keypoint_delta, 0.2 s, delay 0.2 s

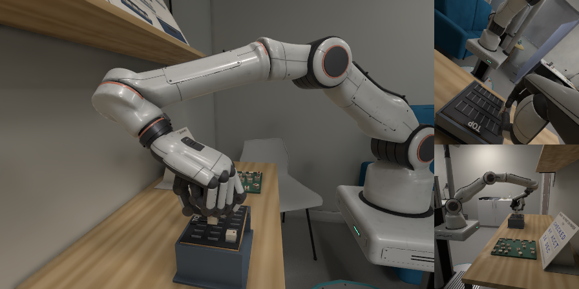R -18 251 391, 7 100 0, 97 -6 -22, 4, tips 25 49 155, 25 83 157, 9 64 89, -14 61 80, -31 59 72. Base. Camera 379, -1 24 97, 100 3 0

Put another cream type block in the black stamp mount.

R500504492503500496494501497t501506497i501495497m500500500r500501499l501500500 B500500500
